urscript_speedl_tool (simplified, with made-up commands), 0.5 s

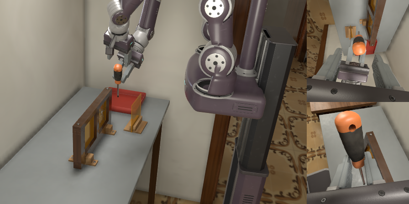R -92 558 1339, -40 70 -59, -91 -22 35, 27. L -92 455 1270, -1 87 49, -91 -21 36, 61. Base. Camera 928, 3 44 90, 100 -8 0

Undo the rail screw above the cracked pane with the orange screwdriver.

right: speedl(in_tool([-0.006, 0.007, 0.001, 0.00, 0.00, 0.00]), a=5)
right: rq_move(207)
left: speedl(in_tool([-0.001, 0.007, 0.006, 0.00, 0.00, 0.00]), a=5)
left: rq_move(90)
set_base([0.131, -0.151, -0.374])
